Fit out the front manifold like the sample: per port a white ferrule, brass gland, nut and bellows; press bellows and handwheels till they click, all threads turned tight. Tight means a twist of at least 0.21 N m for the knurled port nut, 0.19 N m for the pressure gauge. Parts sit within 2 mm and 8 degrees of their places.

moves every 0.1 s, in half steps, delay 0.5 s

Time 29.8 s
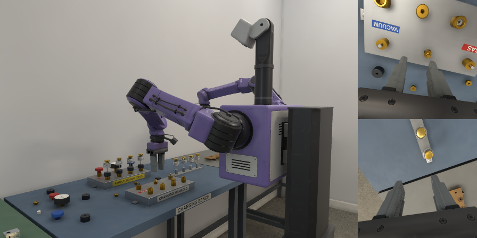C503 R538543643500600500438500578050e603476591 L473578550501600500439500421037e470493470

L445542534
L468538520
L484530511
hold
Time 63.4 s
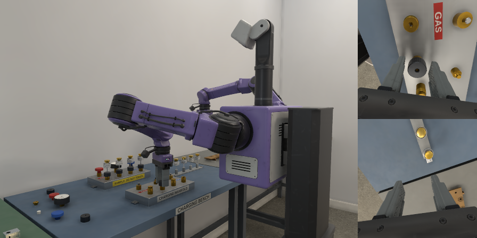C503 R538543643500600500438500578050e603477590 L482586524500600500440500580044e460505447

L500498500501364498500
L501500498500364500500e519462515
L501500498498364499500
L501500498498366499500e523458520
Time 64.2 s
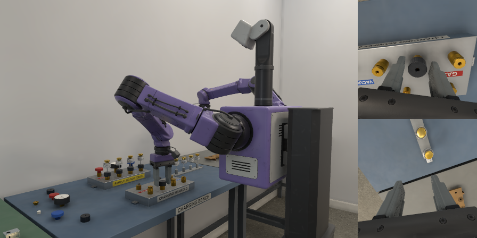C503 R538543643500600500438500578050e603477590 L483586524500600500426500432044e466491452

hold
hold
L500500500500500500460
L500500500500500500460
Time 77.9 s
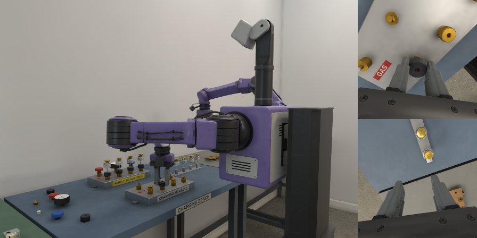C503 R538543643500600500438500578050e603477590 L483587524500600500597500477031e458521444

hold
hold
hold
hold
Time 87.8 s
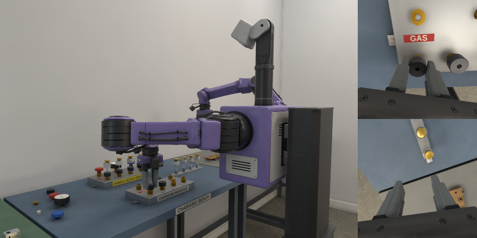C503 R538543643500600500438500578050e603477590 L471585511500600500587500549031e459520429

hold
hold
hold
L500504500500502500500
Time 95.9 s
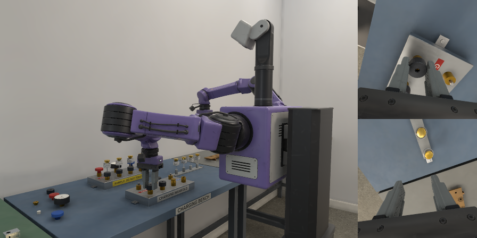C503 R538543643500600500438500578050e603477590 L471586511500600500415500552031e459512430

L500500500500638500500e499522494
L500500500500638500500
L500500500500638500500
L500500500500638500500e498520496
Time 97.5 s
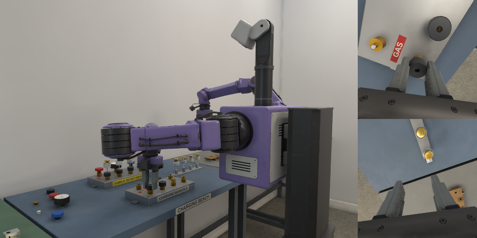C503 R538543643500600500438500578050e603477590 L471586511500600500587500450031e459525428

hold
hold
hold
L501500498500490500500
L501500498500452500500
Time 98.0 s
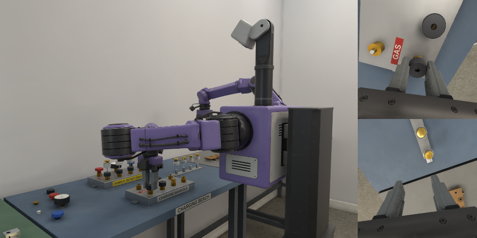C503 R538543643500600500438500578050e603477590 L471586511500600500583500444031e459525428

L500498500500410500500e499488502
L500498500500380500500
L500500500500368500500e500488500
L500500500500366500500
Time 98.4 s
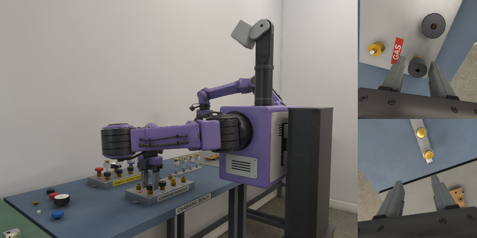C503 R538543643500600500438500578050e603477590 L471586511500600500583500444044e459525428

L500500500500364500500
L500498500500364500500e499482497
L500500500500364500500
L500500500500364500500
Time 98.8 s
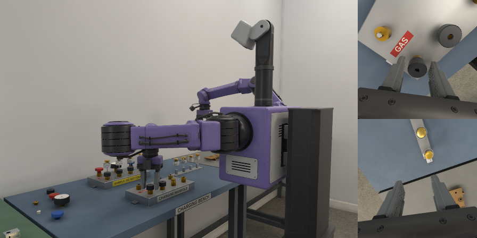C503 R538543643500600500438500578050e603477590 L471586511500600500600500490044e459524428

L500500500500364500500e500482500
L500500500500364500500
L501500498500366500500
L500498500500366500500e501482503
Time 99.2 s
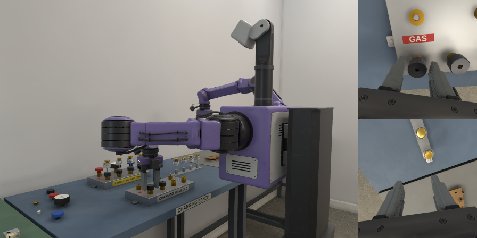C503 R538543643500600500438500578050e603477590 L471586511500600500577500563044e459521429

L500498500500364500500
L500500500501364498500
L500500500501364498500e502482501
L500500500501364498500
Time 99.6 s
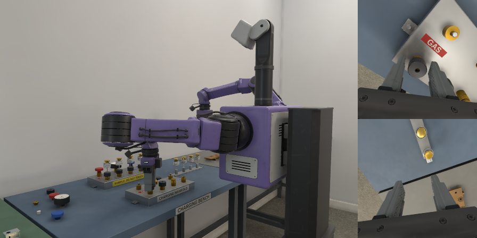C503 R538543643500600500438500578050e603477590 L471586511500600500510500600044e459518429

L500500500498364499500e501482506
L500500500498364499500
L500500500498364499500e502480508
L500498500500364500500
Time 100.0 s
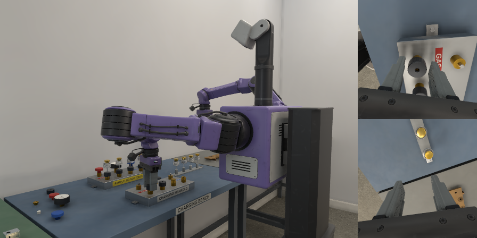C503 R538543643500600500438500578050e603477590 L471586511500600500437500577044e459514429

L500498500500366500500
L501500498500366500500e504478505
L501500498500364500500
L500500500500364500500e504478505
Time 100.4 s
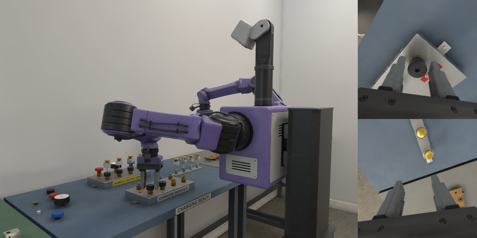C503 R538543643500600500438500578050e603477590 L471586511500600500400500500044e459510430

L500498500500364500500
L500500500501364498500e506474509
L500500500501374498500
L500500500500412500500
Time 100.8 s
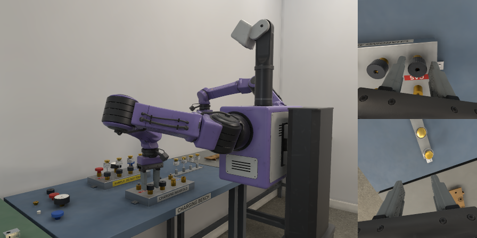C503 R538543643500600500438500578050e603477590 L471586511500600500422500437044e460506431

L500500500500454500500
hold
hold
hold
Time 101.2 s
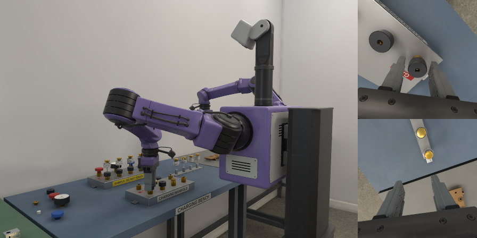C503 R538543643500600500438500578050e603477590 L471586511500600500490500401044e461502433

L500498500500500500460
L500498500500500500460
L500498500500500500467
hold
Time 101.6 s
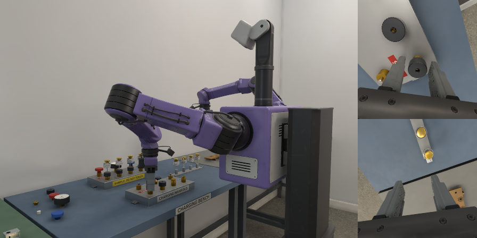C503 R538543643500600500438500578050e603477590 L471586511500600500519500402044e462499434

hold
L500500500500528500500e496512495
L500500500500570500500
L500500500500608500500e492530490
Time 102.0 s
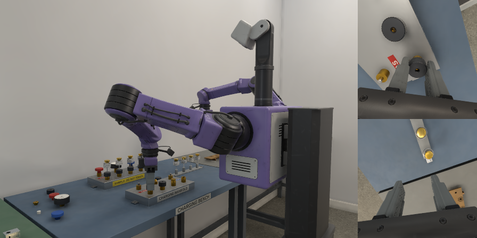C503 R538543643500600500438500578050e603477590 L471586511500600500519500402031e462499434

L500500500500626500500
L500500500500632500500
L500500500500636500500e495526490
L500500500502636501500
L500500500502636501500e496528488
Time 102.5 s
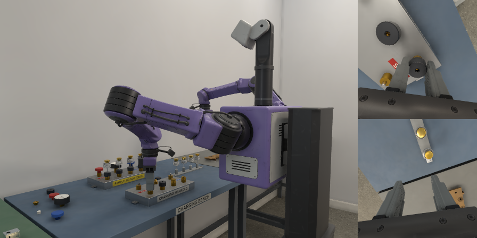C503 R538543643500600500438500578050e603477590 L471586511500600500497500400031e461501433

L500500500502636501500
L500500500500636500500e495528492
L500500500500636500500
L500500500500636500500
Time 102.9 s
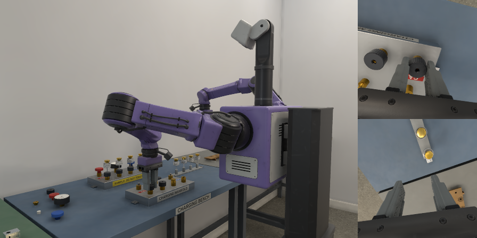C503 R538544643500600500438500578050e603477590 L471586511500600500429500430031e460505432

L500500500500636500500e498524496
L500500500502636501500
L500500500502636501500
L500500500502636501500e499522494
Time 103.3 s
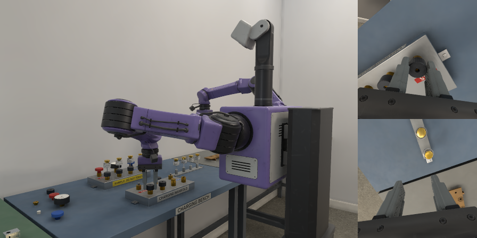C503 R538543643500600500438500578050e603477590 L471586511500600500400500501031e460509430

L500500500502636501500
L500500500502636501500e499524497
L500500500502636501500
L500500500502636501500e500522493
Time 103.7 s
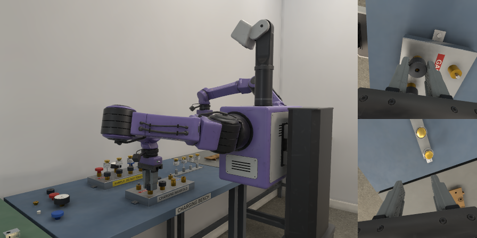C503 R538544643500600500438500578050e603477590 L471586511500600500437500578031e459514429

L500500500502636501500
L500500500502634501500
L500500500502634501500e499520494
L500500500500636500500
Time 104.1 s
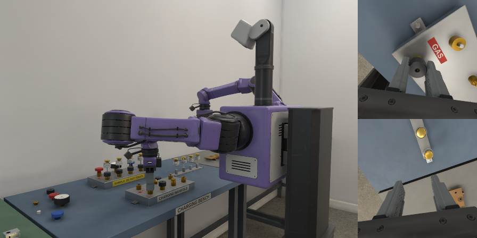C503 R538544643500600500438500578050e603477590 L471586511500600499511501599031e459517429

L500500500500636500500e502524494
L500500500500636500500
L500500500500636500500
L500500500500636500500e501520498
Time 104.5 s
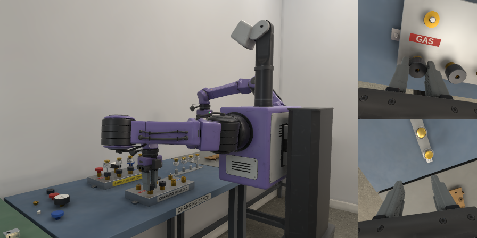C503 R538543643500600500438500578050e603477590 L471586511500600499571500570031e459519429

L500500500500608500500
L500500500500566500500
hold
hold
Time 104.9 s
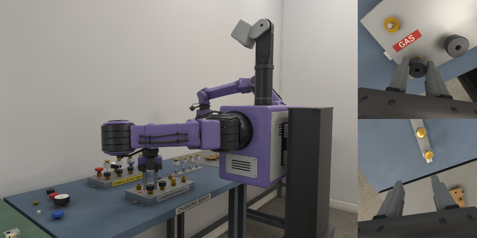C503 R538543643500600500438500578050e603477590 L471586511500600500599500489031e459523428

hold
hold
L500498500500500500513
hold
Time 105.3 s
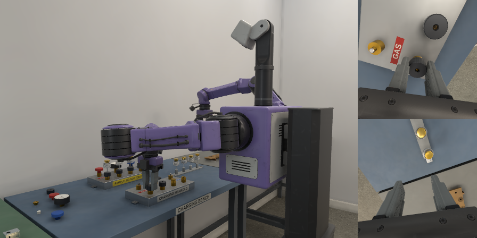C503 R538543643500600500438500578050e603477590 L471586511500600500584500446031e459526428

hold
hold
L501500498500490500500
L501500498500452500500
L500500500500412500500
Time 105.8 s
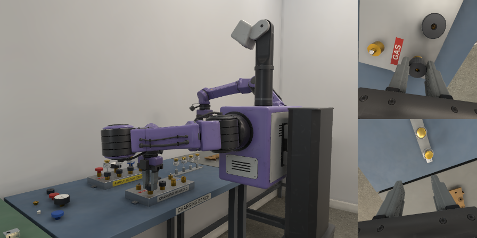C503 R538543643500600500438500578050e603477590 L471586511500600500583500444036e459526428

L500500500500382500500e499484502
L500500500500370500500
L500500500500366500500e500488500
L500500500500364500500
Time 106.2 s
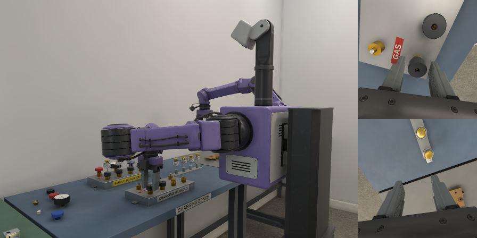C503 R538543643500600500438500578050e603477590 L471586511500600500585500447044e459525428

L500500500500364500500
L500500500500364500500e499484497
L500500500500364500500
L500500500501364498500
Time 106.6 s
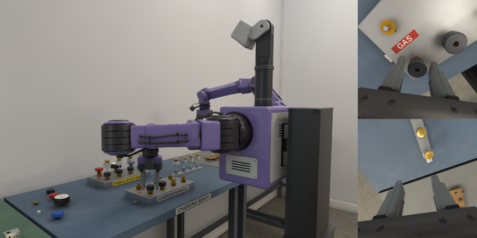C503 R538543643500600500438500578050e603477590 L471586511500600500600500509044e459523428

L500500500500364500500e500482500
L500498500500364500500
L500498500500366500500
L500500500500366500500e501482503
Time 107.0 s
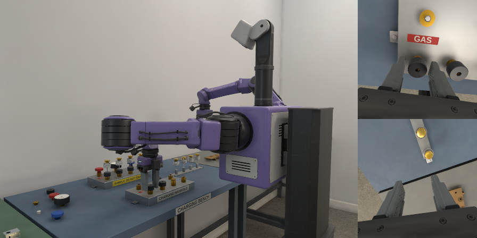C503 R538543643500600500438500578050e603477590 L471586511500600500564500577044e459520429

L501500498500364500500
L501500498501364498500
L500500500501364498500e502482501
L500500500499364497500
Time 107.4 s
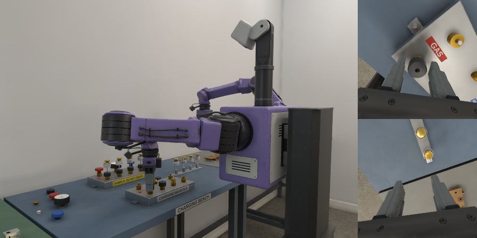C503 R538543643500600500438500578050e603477590 L471586511500600500490500600044e459517429

L500500500498364499500e501480506
L500500500498364499500
L500498500500364500500e503480507
L500498500500364500500
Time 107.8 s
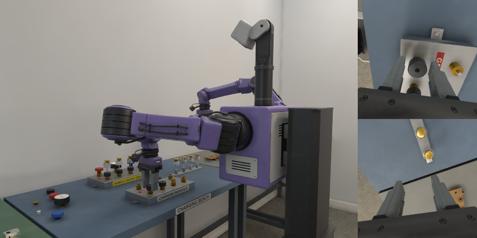C503 R538543643500600500438500578050e603477590 L471586511500600501423499564044e459513429

L500500500500364500500e503480507
L500500500500366500500
L500500500500366500500
L500500500500364500500e505474508
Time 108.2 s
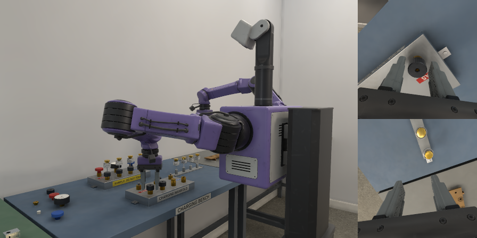C503 R538543643500600500438500578050e603477590 L471587511500600500400500490044e459510430

L500498500500364500500
L500500500501374498500
L500500500501412498500e504484505
hold
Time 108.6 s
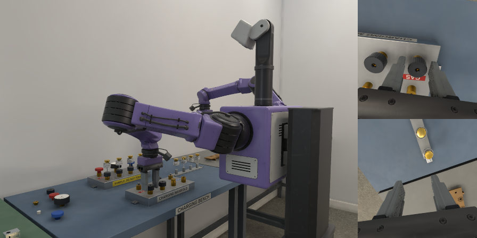C503 R538543643500600500438500578050e603477590 L471587511500600500436500423044e460506431

L500498500500484500500
hold
hold
L500500500500500500460
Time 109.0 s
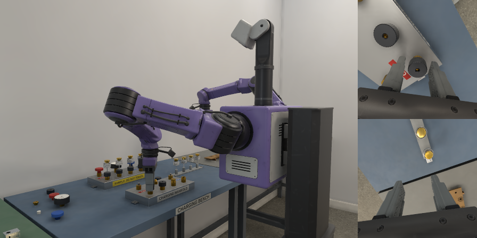C503 R538543643500600500438500578050e603477590 L471586511500600500506500400044e461501433

L500500500500500500460
L500500500500500500468
hold
hold
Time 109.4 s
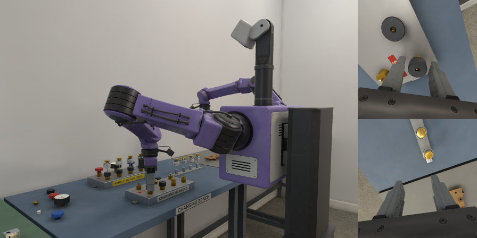C503 R538543643500600500438500578050e603477590 L471586511500600500519500402044e461500433

L500500500500528500500
L500500500500570500500e496518495
L500500500500608500500
L500500500500628500500e494530491
L500500500500634500500
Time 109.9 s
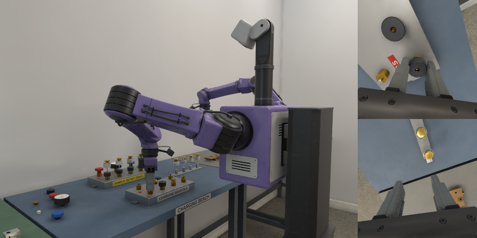C503 R538543643500600500438500578050e603477590 L471586511500600500519500402031e461500433

L500500500500638500500e494532491
L500500500502638501500
L500500500502638501500
L500500500502636501500e497524493
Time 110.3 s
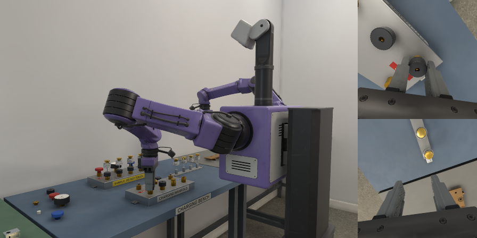C503 R538543643500600500438500578050e603477590 L471586511500600500469500405031e461503432

L500500500500636500500
L500500500500638500500e497526491
L500500500500638500500
L500500500500638500500
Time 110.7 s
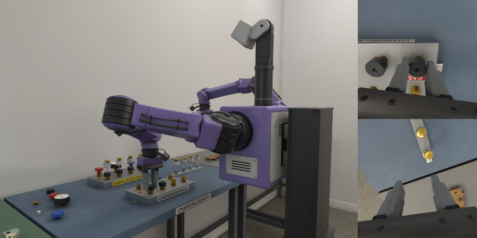C503 R538543643500600500438500578050e603477590 L471586511500600500415500447031e460507431

L500500500502638501500e499522494
L500500500502638501500
L500500500502636501500e499526494
L500500500502636501500
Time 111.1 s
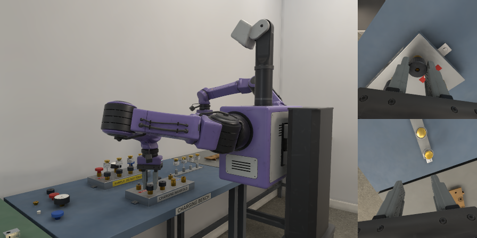C503 R538543643500600500438500578050e603477590 L471586511500600500403500523031e459511430

L500500500502636501500
L500500500502638501500e500520493
L500500500502638501500
L500500500502638501500e500524493
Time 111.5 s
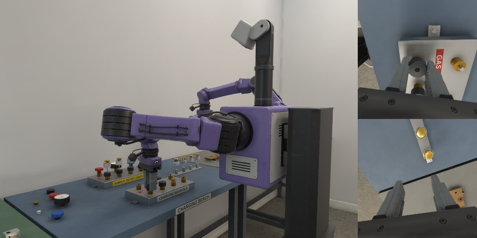C503 R538543643500600500438500578050e603477590 L471586511500600500448501586031e459514430

L500500500500638500500
L500500500501624498500
L500500500501602498500e499516497
L500500500501578498500
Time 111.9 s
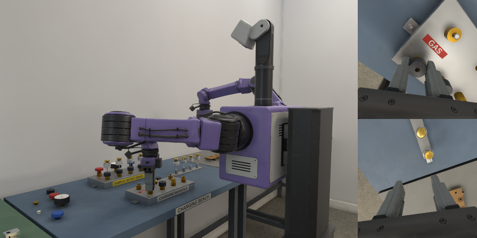C503 R538544643500600500438500578050e603477590 L471587511500600499524501597031e459517429

L500500500501558498500
L500500500500544500500
L500500500500534500500
L500500500500526500500
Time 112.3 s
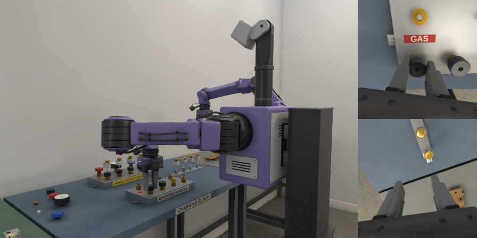C503 R538543643500600500438500578050e603477590 L471587511500600499584500554031e459520429

L500500500500518500500
hold
L500500500500508500500
L500500500500506500500
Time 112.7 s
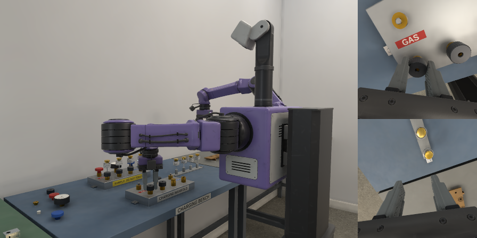C503 R538543643500600500438500578050e603477590 L471587511500600500597500524031e459522428

L500500500500506500500
L501500498500506500500
hold
hold
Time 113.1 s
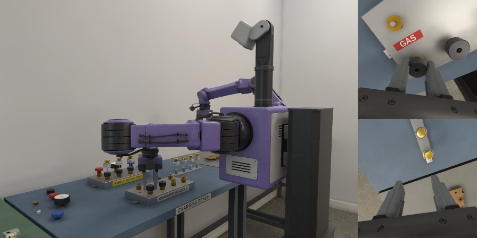C503 R538543643500600500438500578050e603477590 L471587511500600500599500515031e459522428

hold
hold
L500500500500502500500
L500500500500512500500
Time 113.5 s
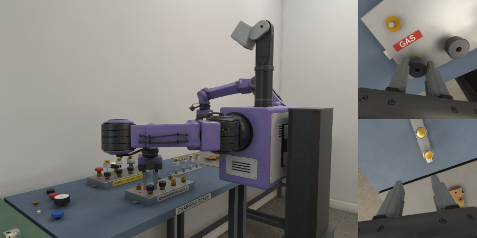C503 R538543643500600500438500578050e603477590 L471587511500600500599500512031e459522428

L500500500500520500500
L500500500500524500500
L500500500500520500500
L500500500500514500500
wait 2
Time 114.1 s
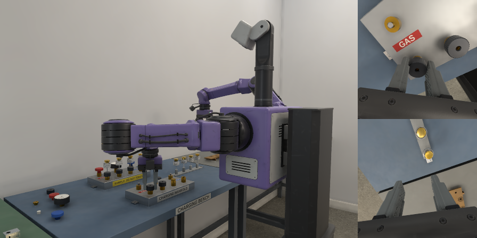C503 R538543643500600500438500578050e603477590 L471587511500600500600500509031e459522428

hold
L500500500500508500500e501510498
L500500500500514500500
L500500500500518500500
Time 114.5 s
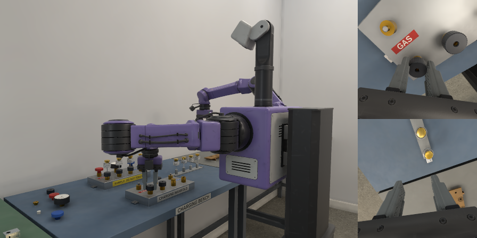C503 R538543643500600500438500578050e603477590 L471587511500600500600500498031e459523428

L500500500500518500500
L500500500500514500500
hold
hold
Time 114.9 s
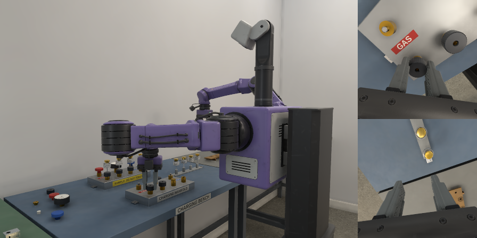C503 R538543643500600500438500578050e603477590 L471587511500600500600500496030e459523428

hold
R484508485500496500500 L500500500500504500515
R467518467500492500500
R443532444500488500500
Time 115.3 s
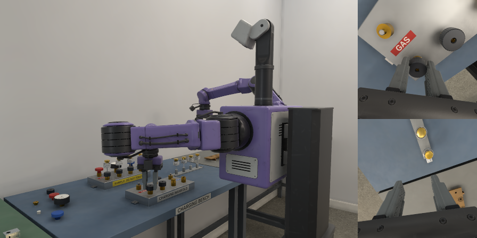C503 R538543643500600500438500578050e603477590 L471587511500600500599500489030e459524428

R428542430500488500500 L499496497500500500500
R418548421500488500500 L499478497500494500500
R414550416500486500500 L496454495500488500500
R412550415502486501500e438510486 L488434485500476500500
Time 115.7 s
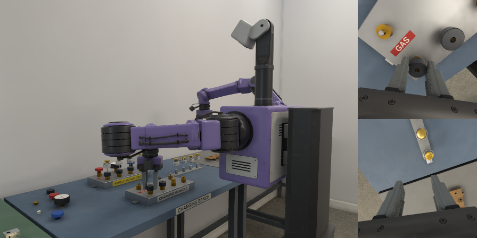C503 R537544642500600500437500578050e603477590 L471587511500600500599500487045e459524428

R412550415502486501500e433512483 L479428470500466500500
R412550415500488500500e429518481 L466436452500458500500
R411550412500488500500e428522480 L456450439500456500500
R411552412499488502500e426528478 L449462432500454500500
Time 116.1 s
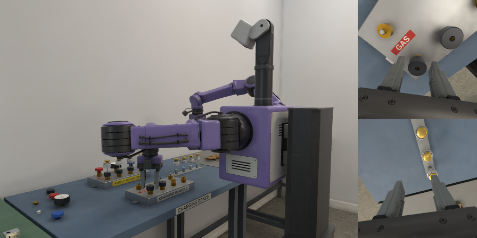C503 R525551630500600500432500573050e597478590 L471585511500600500599500488045e459524428

R412552415499486502500e426530474 L446468429500454500500
R414552416499486502500 L447470428500454500500
R414554416499486502500 L445472427498456499500
R414556416499488502500 L445472427498456499500
